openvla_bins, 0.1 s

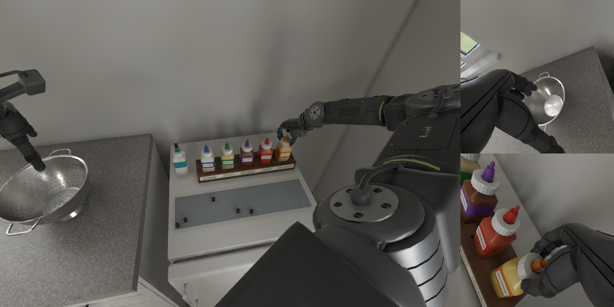R 218 -52 804, 1 69 73, -61 -57 55, 33, tips 11 15 104, 20 60 105, 6 61 105, -9 36 47, -18 35 43. L -329 -9 342, 0 68 73, 67 54 -51, 81, tips 13 10 103, 18 -89 104, 3 -90 105, -11 -90 102, -24 -88 86. Base. Head -42 47. Camera 692, 0 -68 -73

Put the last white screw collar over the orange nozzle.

128 128 128 128 142 143 57 128 128 128 128 128 128 128 128 128 128 128 128 128 128 128 128 128 128 128 128 128 255 128 128 128 128 128 128 128 128 128 128 128 128 128 128 128 128 128 128 128 128
